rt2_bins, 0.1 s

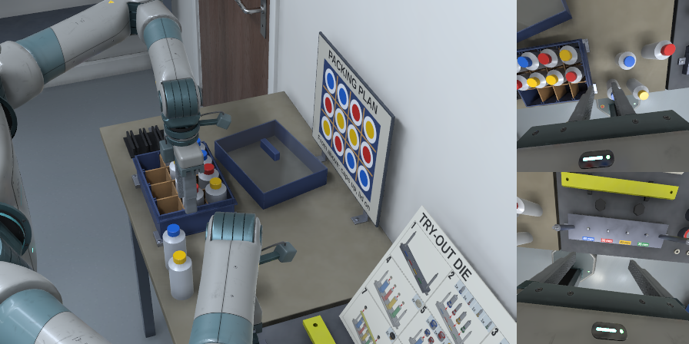R 417 -316 216, 0 0 -100, 0 -100 0, 128. L 444 140 152, 1 1 -100, 5 -100 -1, 42. Base. Camera 210 -1056 1228, 24 73 -64, 95 -30 1

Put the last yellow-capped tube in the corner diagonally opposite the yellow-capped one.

0 128 128 128 128 128 128 0 122 113 127 128 128 128 172 128 128 128
